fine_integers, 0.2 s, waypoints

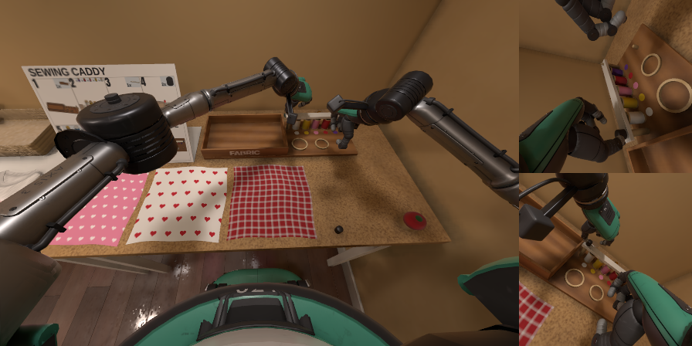R 496 -243 931, 0 0 -100, 100 -1 0, 24, tips 16 19 106, 17 74 108, 6 43 74, -10 40 66, -21 39 60. L 673 -142 918, 55 15 -82, -26 97 0, 16, tips 33 -30 124, 15 -81 126, 6 -43 83, -10 -40 70, -21 -39 60. Base. Camera 126 -3 1294, 57 -2 -82, -4 -100 0
49560,-24270,93139,-22301,-22090,-5,2426,1638,1922,10640,1662,7368,10801,608,4327,7402,-978,3994,6600,-2142,3865,5995,67339,-14200,91761,-3273,25162,1021,1628,3267,-3049,12436,1495,-8102,12604,568,-4253,8335,-988,-3997,6967,-2115,-3893,5992,0,0,0

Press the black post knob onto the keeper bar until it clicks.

49604,-24282,93187,-22199,-22199,-32,2421,1651,1895,10724,1659,7373,10796,610,4334,7371,-983,3992,6596,-2121,3861,6000,67347,-14262,91674,-3270,25164,1021,3298,6867,-8849,8636,2495,-14102,10004,368,-13853,11535,-1788,-11197,11767,-3315,-7893,10492,7,-56,6
